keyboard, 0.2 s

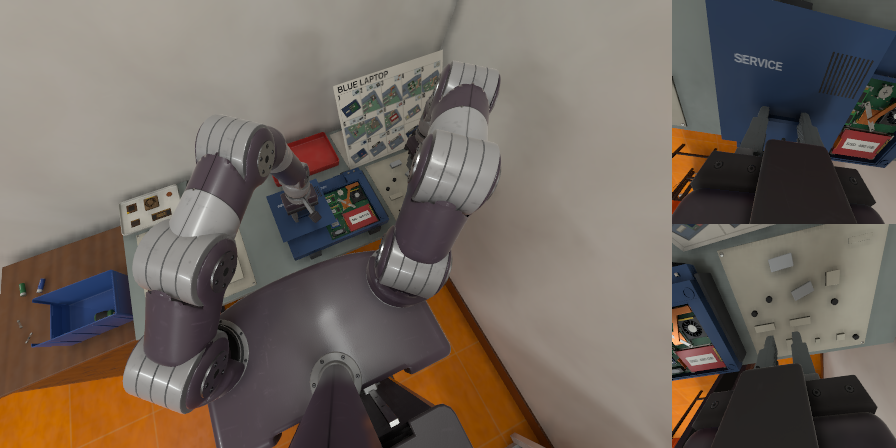R 259 728 538, 0 100 0, 92 0 40, 24. L -105 771 374, -1 100 0, 91 1 40, 43. Base. Camera 866, 0 91 40, 100 0 0

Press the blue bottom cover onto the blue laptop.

L> d45 r2 w11 x10
